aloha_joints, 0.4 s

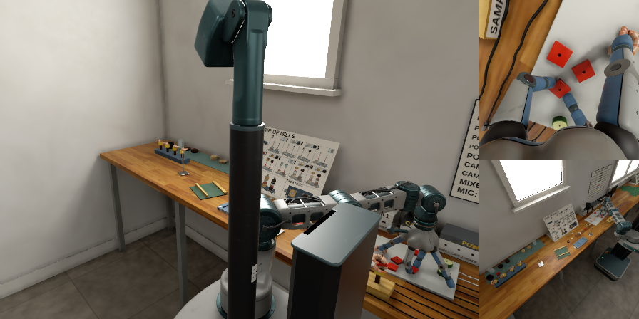R joints 63 67 80 11 17 89 -43, -229 -557 878, 0 0 -100, -23 -97 0, 28, tips 0 -22 157, 115 0 146, 0 24 157, -116 0 144. Torso joints 587. Base. Camera -341 502 1558, 62 -71 -33, -75 -66 2
[1.093, 1.164, 1.398, 0.190, 0.299, 1.553, -0.749, 0.17, 0.000, -0.022, 0.157, 0.115, 0.000, 0.146, 0.000, 0.024, 0.157, -0.116, 0.000, 0.144, 0.587, 0.000, 0.000, 0.000]

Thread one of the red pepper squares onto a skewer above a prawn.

[1.039, 1.175, 1.189, 0.396, 0.343, 1.555, -0.733, 0.08, 0.000, -0.021, 0.156, 0.111, 0.000, 0.148, 0.000, 0.020, 0.156, -0.111, 0.000, 0.148, 0.587, 0.000, 0.000, 0.000]
